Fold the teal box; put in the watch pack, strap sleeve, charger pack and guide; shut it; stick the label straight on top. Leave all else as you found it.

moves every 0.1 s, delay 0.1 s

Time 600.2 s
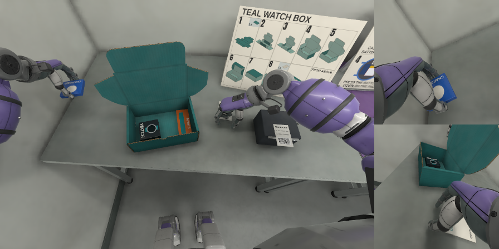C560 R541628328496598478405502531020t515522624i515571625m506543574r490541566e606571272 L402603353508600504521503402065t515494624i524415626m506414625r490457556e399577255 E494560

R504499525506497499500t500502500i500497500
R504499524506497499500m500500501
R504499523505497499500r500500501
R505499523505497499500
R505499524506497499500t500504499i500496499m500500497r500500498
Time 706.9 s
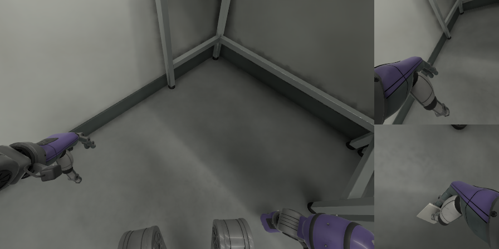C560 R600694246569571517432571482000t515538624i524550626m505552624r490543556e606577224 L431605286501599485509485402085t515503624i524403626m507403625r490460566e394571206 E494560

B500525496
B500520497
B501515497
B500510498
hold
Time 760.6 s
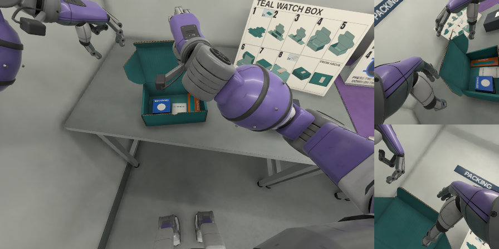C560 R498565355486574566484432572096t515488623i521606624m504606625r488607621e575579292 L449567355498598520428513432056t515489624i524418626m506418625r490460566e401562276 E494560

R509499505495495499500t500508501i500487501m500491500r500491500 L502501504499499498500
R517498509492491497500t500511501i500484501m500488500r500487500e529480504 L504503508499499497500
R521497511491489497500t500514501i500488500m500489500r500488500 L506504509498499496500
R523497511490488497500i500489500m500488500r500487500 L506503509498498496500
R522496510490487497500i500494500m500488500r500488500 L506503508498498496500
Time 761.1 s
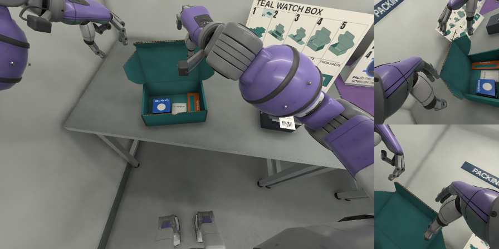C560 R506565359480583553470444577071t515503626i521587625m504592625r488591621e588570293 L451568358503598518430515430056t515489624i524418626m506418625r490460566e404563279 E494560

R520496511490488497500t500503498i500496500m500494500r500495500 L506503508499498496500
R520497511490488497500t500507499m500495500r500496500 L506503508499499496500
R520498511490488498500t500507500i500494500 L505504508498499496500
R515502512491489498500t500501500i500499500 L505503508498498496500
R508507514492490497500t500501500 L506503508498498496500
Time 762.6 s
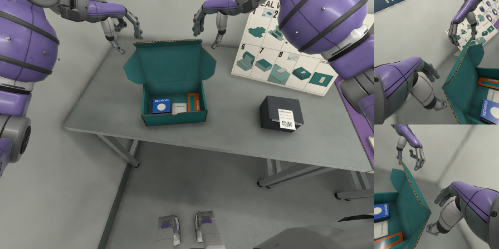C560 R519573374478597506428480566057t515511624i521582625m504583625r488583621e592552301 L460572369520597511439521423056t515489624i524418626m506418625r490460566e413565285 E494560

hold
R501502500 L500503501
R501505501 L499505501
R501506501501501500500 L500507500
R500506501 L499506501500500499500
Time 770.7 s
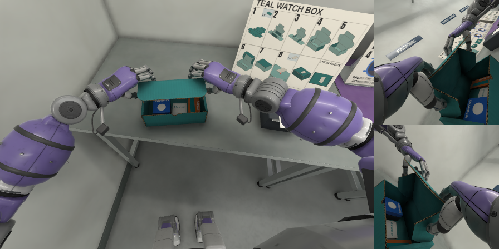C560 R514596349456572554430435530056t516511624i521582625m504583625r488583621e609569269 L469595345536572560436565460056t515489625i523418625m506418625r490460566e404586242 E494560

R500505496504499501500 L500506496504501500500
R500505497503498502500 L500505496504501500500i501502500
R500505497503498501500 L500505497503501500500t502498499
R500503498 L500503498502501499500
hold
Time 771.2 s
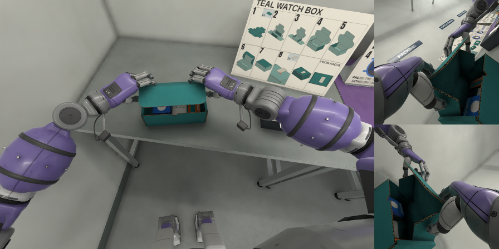C560 R514598347453567557431432524056t515511624i521582625m504583625r488583621e610569268 L469598344537567564435568466056t515489624i524418626m506418625r490460566e405587239 E494560

L501500500500500500500
hold
hold
R507495500t501502500 Lt501496500
R514488501 Lt501496501i500502499
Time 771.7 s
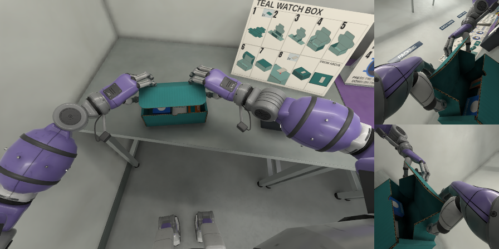C560 R514598347454567558431432523056t515511624i521582625m504583625r488583621e610569267 L469598343538567564435568467057t515490624i524418626m506418625r490460566e406587239 E494560

R511479499497503500500
R504475497493505500500t499499500
R501473495491506499500 Li500502500
R500472496491506499500
R496481496491508499500
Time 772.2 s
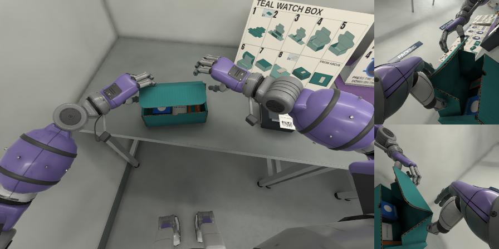C560 R518586345458573554432435535055t515512624i521582625m504583625r488583621e612568264 L469598343538567564435568467056t515488625i524418625m506418625r490460566e406587239 E494560

R490491496492510499500t500499500
R487495496492510499500
R487495495492510499500
R488495496492511499500
R488496496492511499500
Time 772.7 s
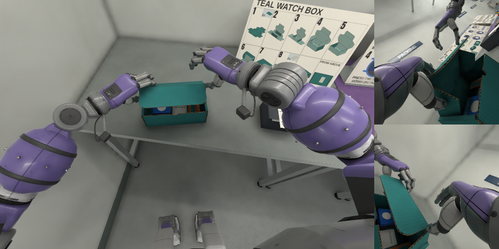C560 R514582343467581548438442554056t515511624i521582625m504583625r488583621e602580264 L469598343538567564435568467055t515488625i524418625m506418625r490460566e406587239 E494560

R488497495492510499500
R488497495492510498500
R488496496492510498500
R488496497492510499500
R488496496491510499500 Lt500498500
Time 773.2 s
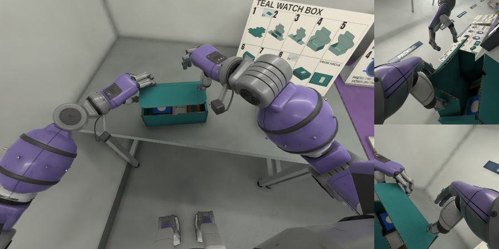C560 R507580340478589540451454575056t515511624i521582625m504583625r488583621e583589273 L469598343537567564435568467055t515488625i524418625m506418625r490460566e406587239 E494560

R488498496492510498500
R486500497494511498500
R482503498496511499500 Li500503501
R480505498497510499500
R479506498497511499500
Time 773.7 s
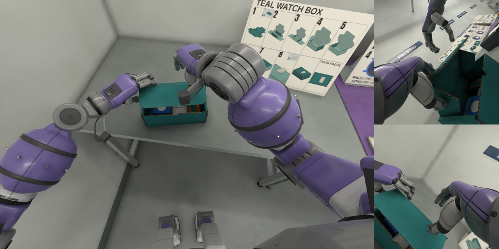C560 R500580338487594533467465588056t515511624i521582625m504583625r488583621e566592279 L469598343538567564435568467055t515488625i524418626m506418625r490460566e406587239 E494560

R480505498497511499500
R481504498498510499500
R488503498499506499500 Li500502499
R496501499
hold
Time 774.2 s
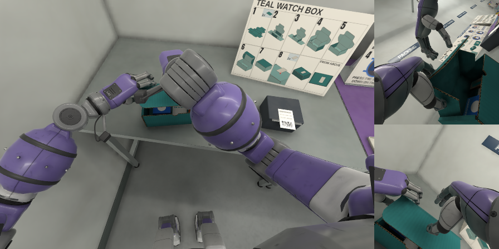C560 R491583337493595531481468593056t515511624i521582625m504583625r488583621e554593281 L469598343538567564435568467056t515489625i524418626m506418625r490460566e406587239 E494560

hold
Lt501498499
R499501500
R499503500
R498505500
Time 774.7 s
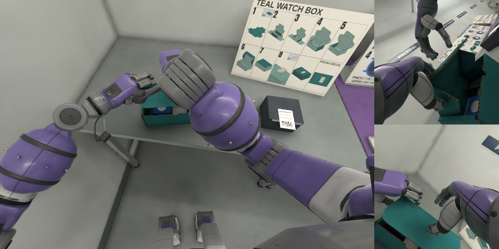C560 R491583337493595531481468593056t515511624i521582625m504583625r488583621e554593281 L469598343538567564435568467056t515489624i523418625m506418625r490460566e406587239 E494560

R498506500499500499500 Lt501497500
R498506500
R498505500 Lt501497501
R499506500500499500500
R500506500499499500500e505500500
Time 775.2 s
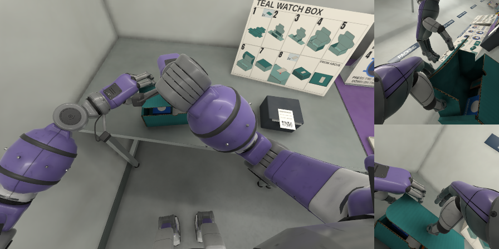C560 R490585337494595530480469593056t515511624i521582625m504583625r488583621e553594280 L469598343538567564435568467056t515489624i523418625m506418625r490460566e406587239 E494560

R500506500
R500506500
R500507500499500500500 Li501502500
R500506500
R500505501 Lt501496500
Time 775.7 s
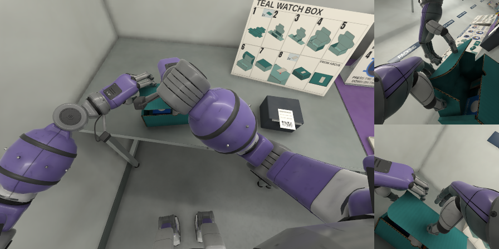C560 R490589337494596528480471593056t515512624i521582625m504583625r488583621e555594279 L469598343538567564435568467056t515489625i524418625m506418625r490460566e406587239 E494560

R500506502t500499500 Li500501500
R501506502499500499500
R501506502
R500505502
R500506502499500500500
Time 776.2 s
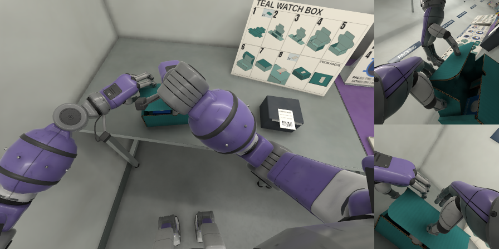C560 R490592338495596527479472594056t515511624i521582625m504583625r488583621e555594278 L469598343538567564435568467056t515490625i524419625m506418625r490460566e406587239 E494560

R500506503 Lt501495499i499500500
R500506504
R500506504e506498503 Li500499500
R500506504499500500500e508496506 Li500499500
R500506504e508495507
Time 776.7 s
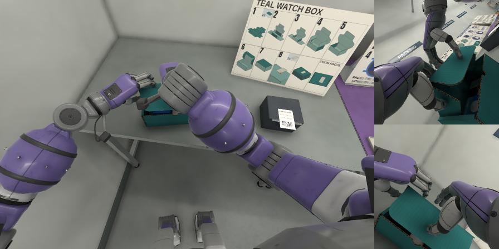C560 R490594339495596526479474594057t515511624i521582625m504583625r488583621e556594279 L469598343538567564435568467055t515489624i523419625m506418625r490460566e406587239 E494560

R500505504
R501505505 Lt501496500
R501505505499500500500
R500504504t499502501 Lt501496501
R500502503
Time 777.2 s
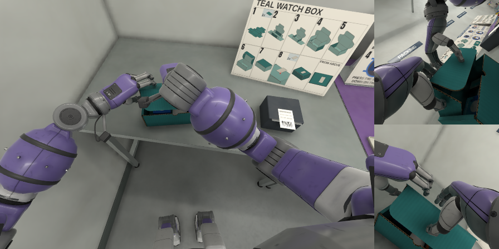C560 R490596341495597524479476595058t516509624i521582625m504583625r488583621e558593281 L469598343538567564435568467055t515488624i524418625m506418625r490460566e406587239 E494560

Rt499504500
hold
Rt500505500
R500501502501500500500
R499502502502500500500
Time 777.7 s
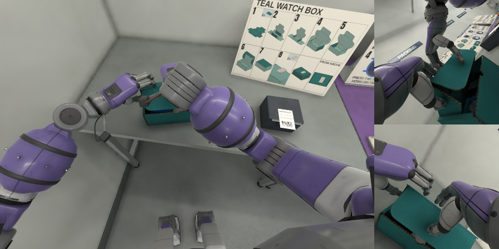C560 R490597342495597524479476595057t513511624i521582625m504583625r488583621e558593281 L469598343538567564435568467054t514487625i524418625m506418625r490460566e406587239 E494560

R499503503502501501500t502503500 Lt502498499
R500503503
R500503504500500500500t503504500
R500503504498500499500t503504500 Lt502498500
R499503504496500499500t503504500
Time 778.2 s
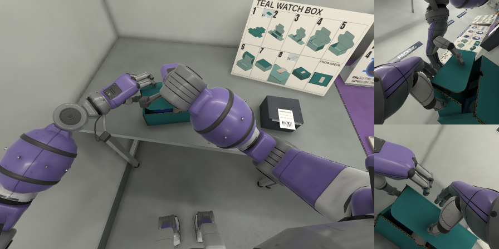C560 R490598343495597525480475595057t514511624i521582625m504583625r488583621e558593281 L469598343538567564435568467055t514488624i524418625m506418625r490460566e406587239 E494560

R499503505495500499500
R499504506496500500500t503504500e499495509 Lt502498500
R499504505496500500500
R499503504t503505500e501495507
Lt503498500
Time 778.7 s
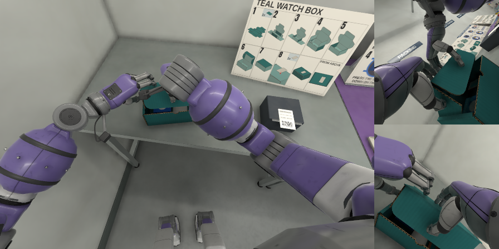C560 R490599344496599516479483596057t514510624i521582625m504583625r488583621e557591284 L469598343538567564435568467055t515489624i524418625m506418625r490460566e405587239 E494560

R499501501500500500500t503506500
R500501501
Rt503506500
R499501502499500500500 L499500500t502498501
R499503503497499499500t503507500e502494507 L498499500
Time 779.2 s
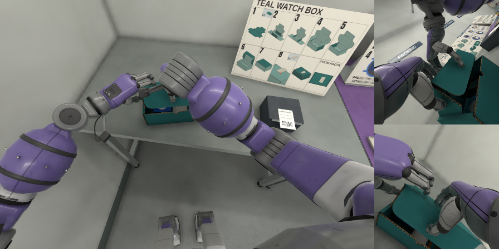C560 R490599344497599515479485597057t515510624i521582625m504583625r488583621e557590285 L469598343538567564435568467056t515489624i524418625m506418625r490460566e406587239 E494560

R499504504496499499500 L497499500
R499505503496499499500 L497499500t502498500
R499505502 L497500500
R499505501500500500500t501508499 L496499500t500500499
R500507500502500501500m500499500 L496499500t498501499
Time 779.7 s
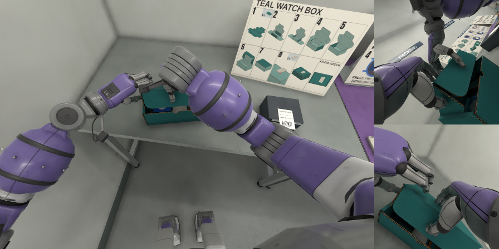C560 R490601345498599510477490597058t516509625i521582625m504583625r488583621e557588288 L468597343538567564435568467054t517487625i524418625m506418625r490460566e405587239 E494560

R499507499502500501500t501509499 L497498501t498502500
R499506499502500500500m500498500 L497498501
R500506500502500500500t501510500 L497499501
R500507500502500501500 L497499500
R500508499503500501500 L497499500
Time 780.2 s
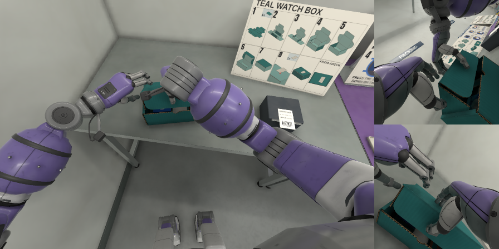C560 R490602345496599515477484596058t516510624i521583625m504583625r488583621e559590286 L466596343538567564435568467056t515489625i524418625m506418625r490460566e404586238 E494560

R500508499503500501500t501510500i501499501 L497498500
R500508498503500501500m500498501
R500507498503500500500t500510500 L498498501
R500507499503500500500 L497498501
R500507499502500501500t500509499m500497500 L496498501
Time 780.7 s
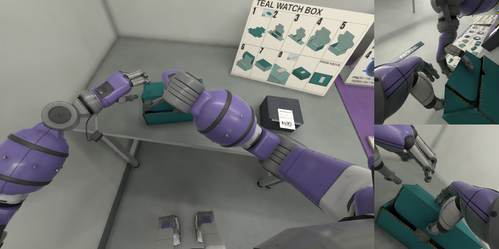C560 R490604344495597523478477595057t516512625i521583626m504583626r488583621e562592282 L465595343538567564435568467056t515489625i524418625m506418625r490460566e403586238 E494560

R500506499502500501500i500498500 L497499501
Rt500508499 L498500501
R499504500i500498499m500496500
hold
hold
R499503500i500497500m500495500
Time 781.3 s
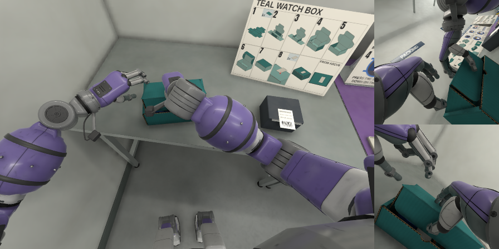C560 R490605343494596526478473594056t515512624i521583625m504584625r488583621e563593280 L464595343538567564435568467056t515489625i524418625m506418625r490460566e403585238 E494560

R499502497t500507499
R500502495498500499500
R499502494m500494499
R499501493i500495500m500492499
R499501493498500500500m500491498
R500501493t499505500i500494500m500491498
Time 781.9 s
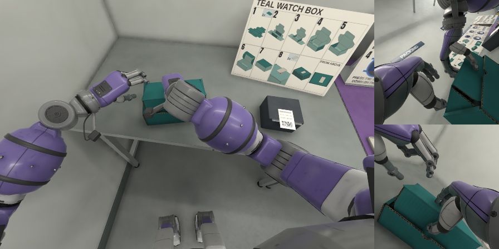C560 R490605341495597526478474594057t515513624i521584625m503586626r488583621e563593279 L464595343538567564435568467056t515489625i524418625m506418625r490460566e403585237 E494560

R500502494m501492498
R500502494t499501500m501493499
R501502494t500496500
R501502494t500494500
R500502494i500499500m500496500
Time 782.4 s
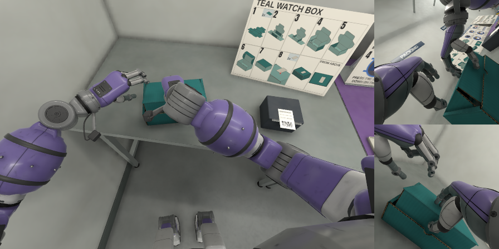C560 R490606338495597525478475594048t514517624i521580625m504580625r488583621e563594278 L464595343538567564435568467056t515489625i524418625m506418625r490460566e403585237 E494560

R500502494
R500502494m500497500e503500500
R501503494i500501500m500497500
R501502495i500502500m500498500
R501502495m500498500
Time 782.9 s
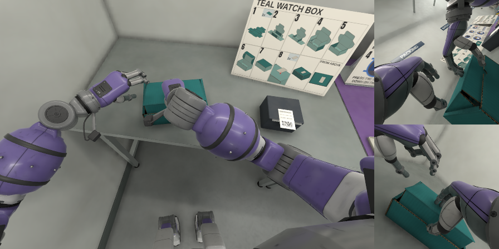C560 R490606336494597525478475594053t514512624i521580625m504580625r488583621e564594277 L464595343538567564435568467056t515489625i524418625m506418625r490460566e403585237 E494560

R500502495
R500503495
R500504495
R500505495m501497499
R500505496
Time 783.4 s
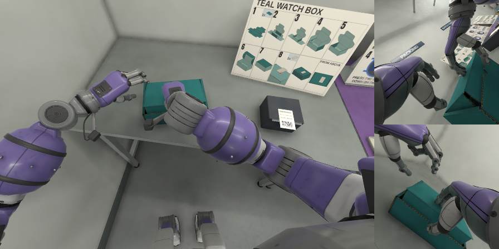C560 R491607333495597524478475594055t514512624i521582625m504582626r488583621e565595275 L464595343538567564435568467056t515489625i524418625m506418625r490460566e403585237 E494560

R500505497
R501506497m500498500
R501506497
R500505498
R500504499
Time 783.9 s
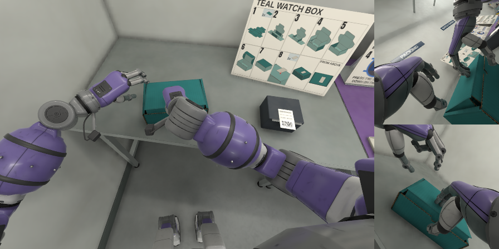C560 R491610332495597524478475594055t514512624i521582625m504582625r488583621e566596273 L464595343538567564435568467056t515489625i524418625m506418625r490460566e403585237 E494560

R500505499
R500505499
R500505499
R500505499m500498500
hold
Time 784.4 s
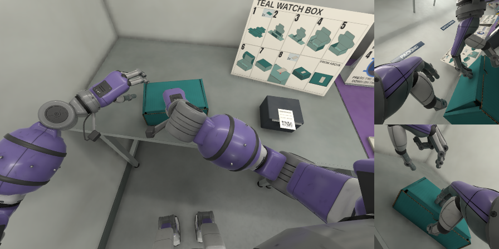C560 R491612331495597524478475594055t514512624i521582625m504582625r488583621e566596272 L464595343538567564435568467056t515489625i524418625m506418625r490460566e403585237 E494560

hold
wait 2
R499502500
R499503500
R500504500
R500503500500500500500
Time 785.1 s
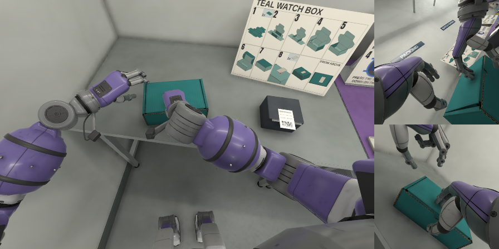C560 R491613331495597524478475594055t514512624i521582625m504582625r488583621e566596272 L464595343538567564435568467056t515489625i524418625m506418625r490460566e403585237 E494560

R500503500
R500504500
R500504501
R500504501
R500504500
